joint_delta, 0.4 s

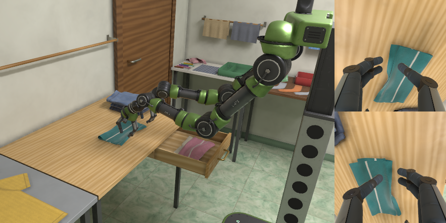R joints -22 38 59 -26 -51 -144, 758 -1 870, 20 0 -98, -98 9 -20, 32, tips 0 -25 146, 12 24 147, -12 24 147. L joints -4 30 72 -13 -52 -161, 759 200 869, 20 0 -98, 96 20 19, 32, tips 0 25 146, 12 -24 146, -12 -24 147. Torso joints 604. Base. Camera -54 1363 1631, 40 -82 -41, -89 -46 5

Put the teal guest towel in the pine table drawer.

R500500511503490494500t500500500i500500500m500500500 L500501510502490496501t500500500i500500500m500500500 T477 B500500500
